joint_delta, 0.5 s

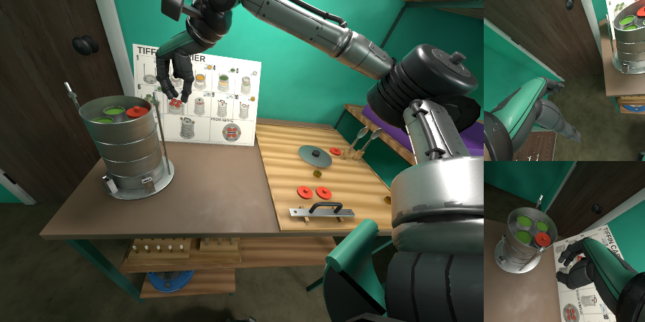R joints 132 55 -98 98 97 -65 15, 593 -178 224, 3 -1 -100, 87 50 2, 18, tips 15 31 124, 24 63 125, 7 63 125, -10 41 65, -21 40 58. L joints 104 72 -52 127 82 -97 51, 458 243 246, 0 0 -100, -100 0 0, 96, tips 15 12 123, 21 -106 124, 4 -106 125, -13 -107 122, -28 -104 102. Torso joints 150. Base. Head -35 29. Camera 184 -53 395, 57 -50 -65, -56 -82 14

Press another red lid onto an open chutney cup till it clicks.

R490717500632510487406499t500501500i500500500m500500500r500499500l500500501 L500500500500499500500500 B500500500 E501500
